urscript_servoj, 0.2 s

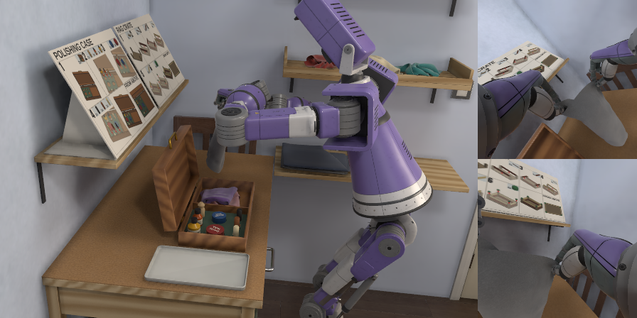R joints 46 43 -33 124 -3 -61 83, 573 -166 241, 64 31 -71, 76 -38 52, 0, tips 15 40 123, 17 53 125, 6 45 63, -10 43 56. L joints 104 32 -83 122 22 -73 68, 533 -30 303, 49 -11 -86, -77 41 -49, 0, tips 16 -40 123, 18 -56 124, 7 -45 63, -10 -43 55. Torso joints 463. Base. Camera -147 1474 826, 34 -85 -39, -92 -39 5
servoj([0.8092, 0.7489, -0.5685, 2.1660, -0.0584, -1.0598, 1.4407]) # right
rq_move(255) # right
set_thumb([0.015, 0.040, 0.123]) # right
set_index([0.017, 0.053, 0.125]) # right
set_middle([0.006, 0.045, 0.063]) # right
set_ring([-0.010, 0.043, 0.056]) # right
servoj([1.8142, 0.5616, -1.4466, 2.1333, 0.3898, -1.2660, 1.1913]) # left
rq_move(255) # left
set_thumb([0.016, -0.040, 0.123]) # left
set_index([0.018, -0.056, 0.124]) # left
set_middle([0.007, -0.045, 0.063]) # left
set_ring([-0.010, -0.043, 0.055]) # left
set_torso([0.463])
set_base([0.000, 0.000, 0.0000])

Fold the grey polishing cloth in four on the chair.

servoj([0.8589, 0.7901, -0.5964, 2.1522, -0.0501, -1.0551, 1.3535]) # right
set_thumb([0.017, 0.057, 0.117]) # right
set_index([0.019, 0.037, 0.118]) # right
set_ring([-0.010, 0.042, 0.057]) # right
servoj([1.7718, 0.5987, -1.4468, 2.1371, 0.3740, -1.1801, 1.2297]) # left
set_thumb([0.017, -0.055, 0.117]) # left
set_index([0.019, -0.040, 0.118]) # left
